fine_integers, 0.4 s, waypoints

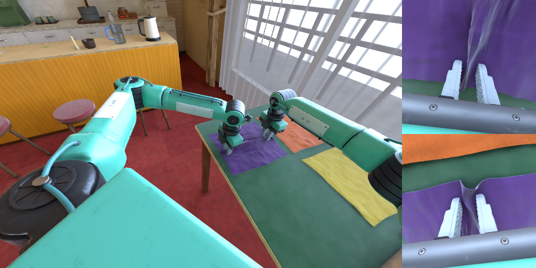R 702 53 13, 0 0 -100, -55 -84 0, 21. L 523 173 13, 1 -1 -100, -54 -84 0, 21. Base. Camera 122 46 533, 58 39 -72, 55 -83 0
70237,5286,1312,30107,-8953,49,2087,52306,17281,1324,30097,-8907,154,2054,0,0,0

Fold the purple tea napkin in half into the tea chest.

70329,5272,904,30082,-8973,18,1231,52316,17314,1123,30083,-8922,122,1321,-5,-4,1
